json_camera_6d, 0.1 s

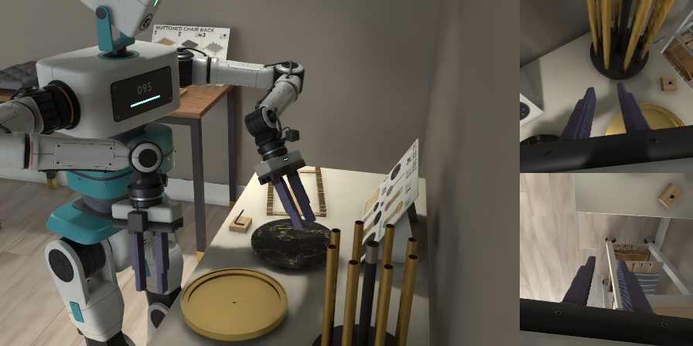R -212 220 1110, 2 98 20, 94 4 -33, 36. L 106 114 1348, 40 91 -3, -63 26 -73, 36. Base. Camera 930, 0 -91 -42
{"right": {"position": [-0.212, 0.220, 1.110], "rotation": [0.327, -0.195, 0.925, 0.945, 0.045, -0.325], "gripper": 0.036}, "left": {"position": [0.106, 0.114, 1.348], "rotation": [0.664, -0.312, -0.680, -0.630, 0.256, -0.733], "gripper": 0.036}, "base": [0.000, 0.000, 0.000]}

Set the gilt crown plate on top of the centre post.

{"right": {"position": [-0.204, 0.228, 1.165], "rotation": [0.203, -0.155, 0.967, 0.978, -0.014, -0.207], "gripper": 0.036}, "left": {"position": [0.087, 0.151, 1.389], "rotation": [0.533, -0.352, -0.769, -0.750, 0.224, -0.622], "gripper": 0.036}, "base": [0.000, 0.000, 0.000]}
